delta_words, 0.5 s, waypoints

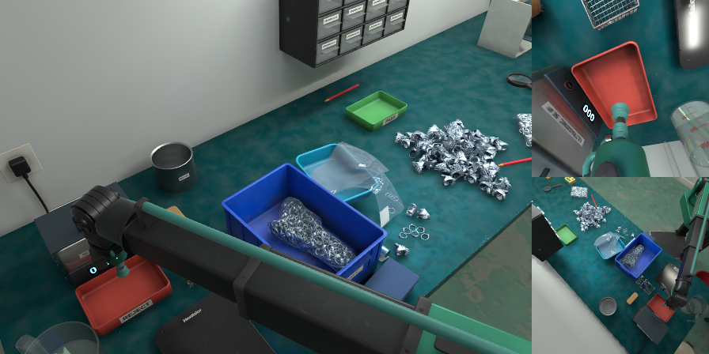R -316 710 495, -5 100 3, 49 5 -87, 0. Camera 798, -2 68 73, 100 4 0

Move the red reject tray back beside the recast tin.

R left 12 down 82 near 2 tipnear 2 cw 2 tipright 3
